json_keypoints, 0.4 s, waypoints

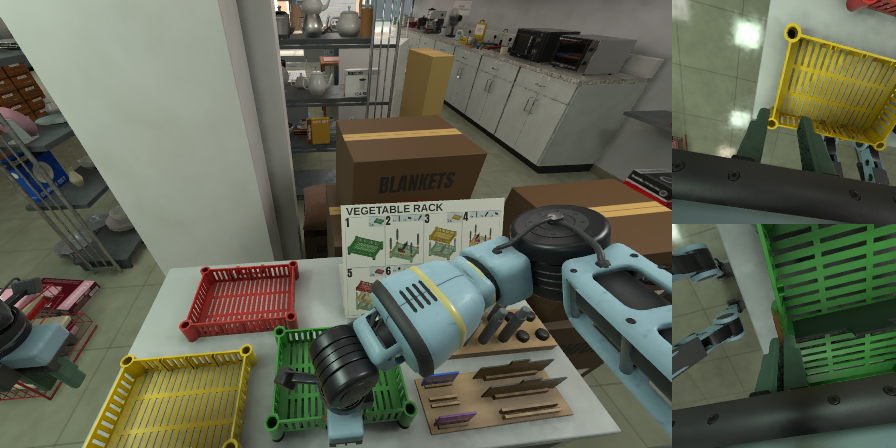R 302 -40 98, 0 -1 -100, 100 -5 0, 3. L 379 397 194, -1 0 -100, -3 -100 0, 32. Base. Head -7 40. Camera 159 -11 654, 76 -10 -64, -13 -99 0
{"right": {"points": [301.5, -38.4, 217.9, 290.2, -39.0, 97.9, 313.0, -40.1, 97.9]}, "left": {"points": [380.6, 397.3, 314.2, 378.6, 371.5, 194.2, 380.3, 423.2, 194.2]}, "base": [0.0, 0.0, 0.000], "head": [-0.127, 0.697]}

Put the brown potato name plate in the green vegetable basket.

{"right": {"points": [301.6, -38.4, 215.0, 291.6, -39.0, 95.0, 311.6, -40.0, 95.0]}, "left": {"points": [380.6, 397.0, 314.6, 378.6, 371.2, 194.6, 380.3, 422.9, 194.6]}, "base": [0.0, 0.1, 0.000]}
